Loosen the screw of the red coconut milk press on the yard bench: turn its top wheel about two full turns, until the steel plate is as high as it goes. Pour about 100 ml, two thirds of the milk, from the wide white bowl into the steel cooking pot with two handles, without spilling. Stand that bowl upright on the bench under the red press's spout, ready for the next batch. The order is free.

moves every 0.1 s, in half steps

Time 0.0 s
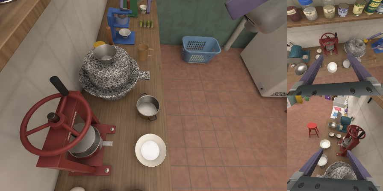C558 R496563371496566425401488496080e549539435 L523515294436576511509493599080e590514269

hold
R500504500 L500504500
R500512500e500512500 L500512500e500512500
R500524500e500526500 L500526500e500526500
R500538500e500540500 L500538500e500538500
R500548500e502546500 L500548500e502548500
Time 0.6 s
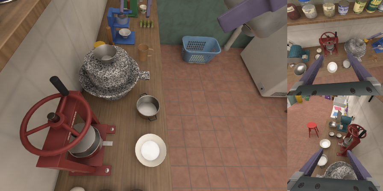C558 R496568371496566425401488496080e549543435 L523520294436576511509493599080e590519269

R500556500e502550498 L500556500e502554500
R500556500e502550498 L500556500e502554500
R500550500e502546500 L500550500e502548500
R500544500e500544500 L500542500e500542500
R500544500e500544500 L500542500e500544500
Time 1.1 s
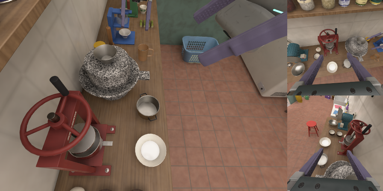C558 R496580371496566425401488495080e549555434 L523533294436576511509493599080e590531269

R500544500e500544500 L500544500e500544500
R500544500e500544500 L500544500e500544500
R500544500e500544500 L500544500e500544500
R500544500e500544500 L500544500e500544500
R500544500e500544500 L500544500e500544500
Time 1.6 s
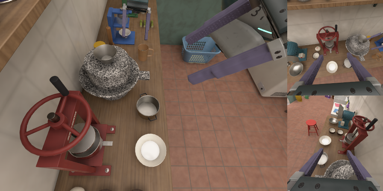C558 R496591371496566425401488496080e549566434 L523543294436576511509493599080e590542269

R500542500e500544500 L500542500e500542500
R500542500e500544500 L500544500e500544500
R500540500e500542502 L500542500e500542500
R500542500e500544502 L500544500e500544500
R500540500e498544502 L500540500e498540500
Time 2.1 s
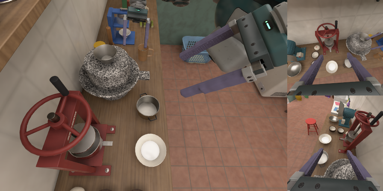C558 R496601371495566425401488496080e549576434 L523554294436576511509493599080e590552269

R500532500e496542502 L500532500e496534502
R500520500e498526502 L500518500
hold
R500502500
hold
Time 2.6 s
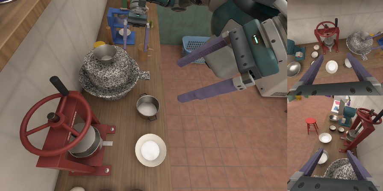C558 R496606371496566425401488495080e549582435 L523558294436576511509493599080e590557269

hold
hold
R486494469498508500493 L500500500
R471486438494518500482
R457478407492528500500
R450476393492534500472
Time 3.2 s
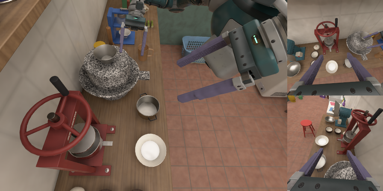C558 R492604361488564424401489506080e544583433 L523558294436576511509493599080e590557269

R444472383490536499500
R444470381488536499468
R444470383488536499500
R446470385490536499475
R450472395490534501500e414488429
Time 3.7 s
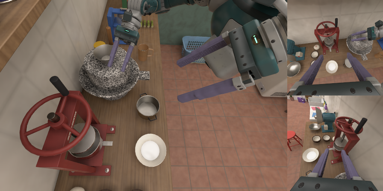C558 R478598333467559426407492535037e523580423 L523558294436576511509493599080e590557269

R453474405490530501500
R453478409490530499489
R449476399490532499500
R446472387490536499488
R446472381490536499500
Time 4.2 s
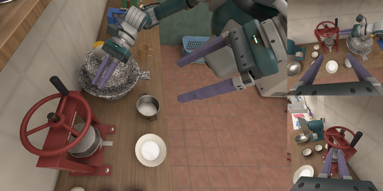C558 R466592309449554433419495558010e511585396 L523558294436576511509493599080e590557269

R446474381490534499496
R448486391492528500500e478456389
R447500405492524502495e466428422
R442516425494518502500e473430442
R445530441496510502500e493456444
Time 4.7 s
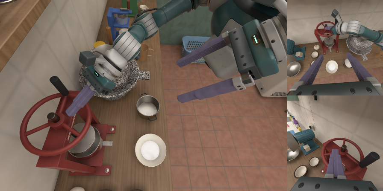C558 R453590284435550443434500575000e506576370 L523558294436576511509493599080e590557269

R451538453498504500500e505472448
R456540460e509476450
R466532470e508476458
R475524479e506478468
R487512489
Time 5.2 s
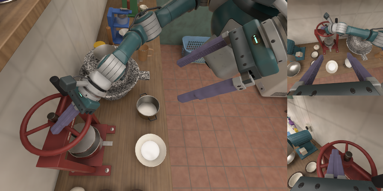C558 R443598275434550444436500577000e507569359 L523558294436576511509493599080e590557269

hold
hold
hold
R500506500
R502528500
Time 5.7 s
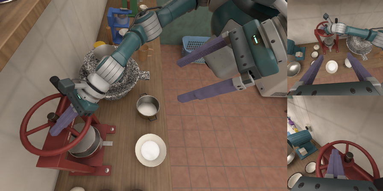C558 R443599275434550444436500576000e507569358 L523558294436576511509493599080e590557269

R510548505
R531540518e490516536
R550516535e468496566
R553512559e459484586
R540516578e463478592
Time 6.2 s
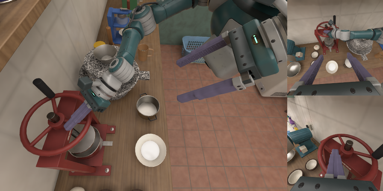C558 R450603282433548443435500576000e504570368 L523558294436576511509493599080e590557269

R515520583e471478583
R489518582
R460510570
R439500557
R422498538
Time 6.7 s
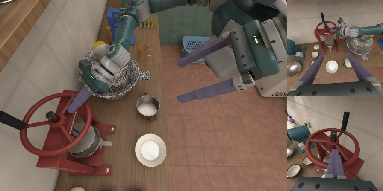C558 R444605296435550442434501575000e499566383 L523558294436576511509493599080e590557269

R421494522
R464478530
R520460543
R557460511
R562476459e499496478
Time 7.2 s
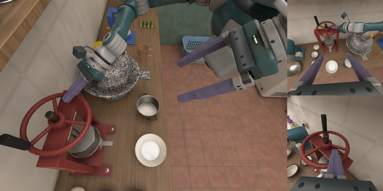C558 R444599300434550444435500576000e498563388 L523558294436576511509493599080e590557269

R546490420e504504432
R527494409e509502414
R503498404
R487502405
R488526435
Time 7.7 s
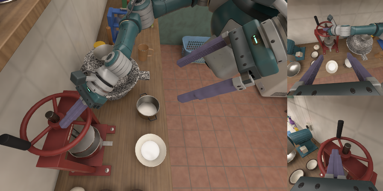C558 R447599278434550444436500577000e501563367 L523558294436576511509493599080e590557269

R497550476
R517548523
R533524552
R526506574
R511510585
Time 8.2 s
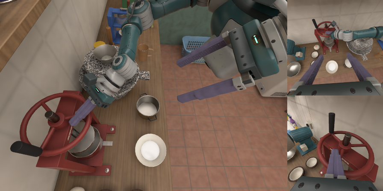C558 R451605286434549444435500576000e501567372 L523558294436576511509493599080e590557269

R479508581
R456504572
R435500552e492482530
R420498538e494478504
R415498511
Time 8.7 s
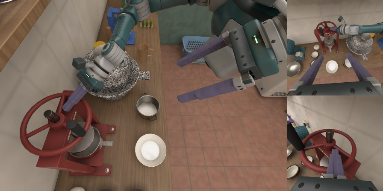C558 R440605296435550442434501575000e499565383 L523558294436576511509493599080e590557269

R422498492
R466484506
R516464533
R562460543
R590472533
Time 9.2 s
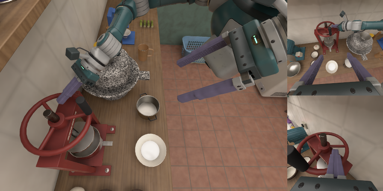C558 R441599301434550444435500576000e498562385 L523558294436576511509493599080e590557269

R605484522
R609488516e502498532
R606492496e500500504
R600496467e498500464
R590500437e496490426
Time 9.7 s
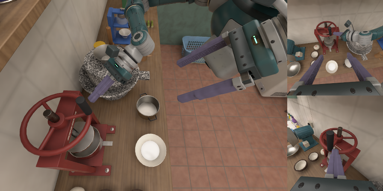C558 R464597301434550444436500577000e498562390 L523558294436576511509493599080e590557269

R578498422e501488404
R549500415e507490406
R513500411
R473500412
R442500421
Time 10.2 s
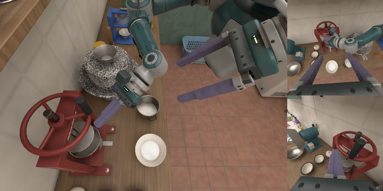C558 R472597281434550445436500577000e501560368 L523558294436576511509493599080e590557269

R438500467
R454498530
R472500581
R475500597
R465500590
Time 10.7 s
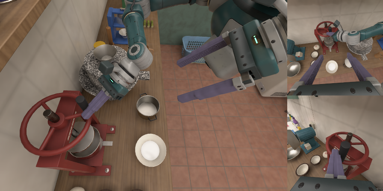C558 R462597287434550444435500576000e499560376 L523558294436576511509493599080e590557269

R445502583e490484578
R424502568
R407500551
R402500531
R399498512
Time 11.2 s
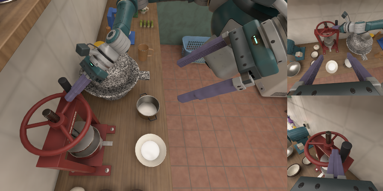C558 R443597302434550444436500576000e497557388 L523558294436576511509493599080e590557269

R431498488
R484498467
R518498465
hold
hold
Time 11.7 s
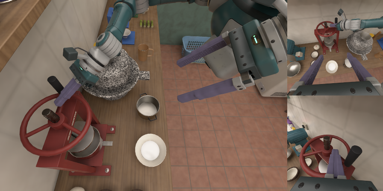C558 R439597297434550444436500577000e497557382 L523558294436576511509493599080e590557269

hold
R537504484
R566508466e503506484
R557508441
R514504427
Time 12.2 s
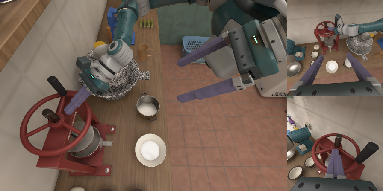C558 R448598289434550444436500577000e498558378 L523558294436576511509493599080e590557269

R483502417
R471504416
R477524441
R493548474
R521548511
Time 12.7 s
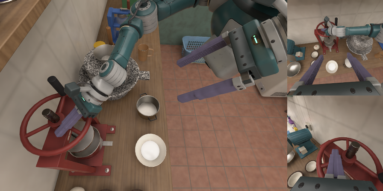C558 R444604276434550444436500577000e504561359 L523558294436576511509493599080e590557269

R544526536
R549510559
R542514574e473498585
R514514581
R485512581
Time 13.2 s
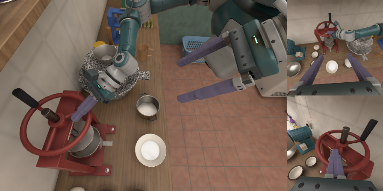C558 R451605289434549443435500576000e499563375 L523558294436576511509493599080e590557269

R458508570
R439502557
R424500540
R421498522
R460482528
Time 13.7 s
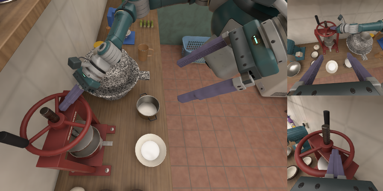C558 R438605297435550443434501576000e498561381 L523558294436576511509493599080e590557269

R516462545 L500500500
R555460517e494478538
R562474465
R548488423
R531494410
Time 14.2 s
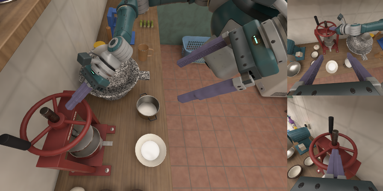C558 R448598293434550444436500576000e497558382 L523558294436576511509493599080e590557269

R505500404
R487504405
R486524431
R496546472
R517548517
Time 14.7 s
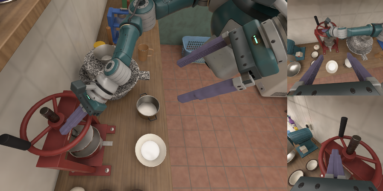C558 R447604277434550444436500577000e503561362 L523558294436576511509493599080e590557269

R533526550
R526506572e475500583
R511510585e477490583
R483508581
R458506574
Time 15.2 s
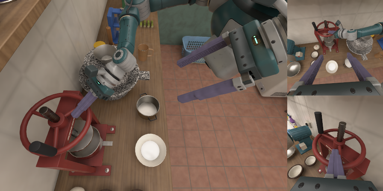C558 R450605292434549443435501576000e499562378 L523558294436576511509493599080e590557269

R435500554
R420498540
R417498513
R420500492
R460486504
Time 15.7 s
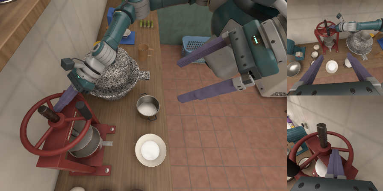C558 R434605295435550443435501576000e498560378 L523558294436576511509493599080e590557269

R510466531
R560460541e490476574
R588470535
R603482524
R609488518
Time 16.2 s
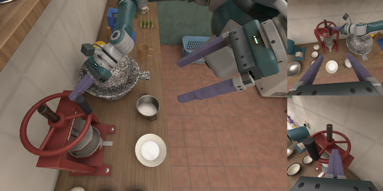C558 R451598303434550444436500576000e497557390 L523558294436576511509493599080e590557269

R606492498
R600496469
R591500441
R582502422e505510410
R555500415
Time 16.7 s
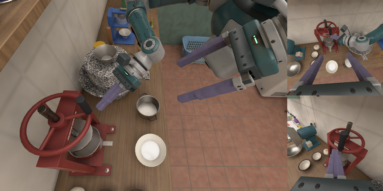C558 R473597292434550444436500577000e498560381 L523558294436576511509493599080e590557269

R517498409
R477500413
R442500419
R436500464
R450498535
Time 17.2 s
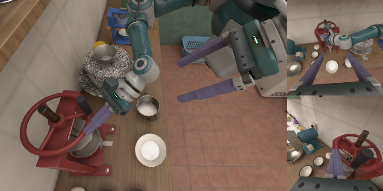C558 R466597276434550445436500577000e502560364 L523558294436576511509493599080e590557269

R465500592
R464500612e474488611
R448500601e484484599
R419500588e492482578
R397500560
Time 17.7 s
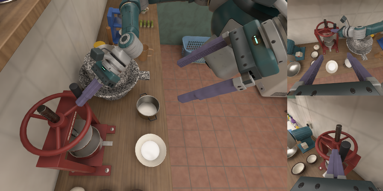C558 R453597299434550444435501576000e497557386 L523558294436576511509493599080e590557269

R384502536
R403500517
R442498507
hold
hold
hold
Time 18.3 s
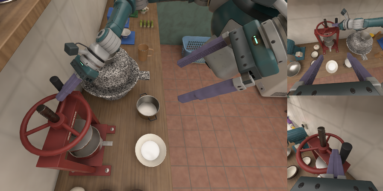C558 R439597302434550444435500576000e497556386 L523558294436576511509493599080e590557269

R502494504 L509528490510490497496
R516490507 L519558481520478493490e543540478
R541488520 L532588472533466490500e570548468
R566490532500500500540 L536598470537462488484e580558472
R583490549500500500540 L540608466541460488500
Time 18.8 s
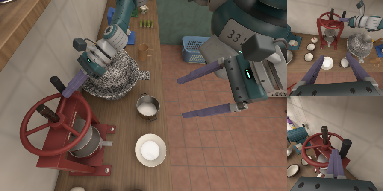C558 R445595305434550444436500577000e497556392 L528572289438577513489475596069e601566265

R589490559500500500540 L540612466541458486489
R590494569500500500540 L542614464541456486500
R584496571500502500537 L540610466539458486493
R561500555 L534590472533466490500
R534500532 L525568477525474491500
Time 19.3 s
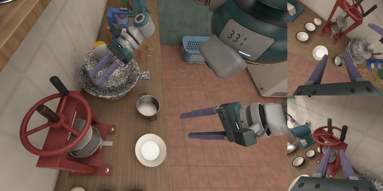C558 R465594320433550445436500577035e501555408 L538598282441579519455449573051e620582266

R521500513500500498500e507510512 L519552483518478493500
R517502513e511524517 L519550483516480493500
R511502515e513528517 L521560481520476493495
L530582474531470490500
L534594472535464490496e544532530
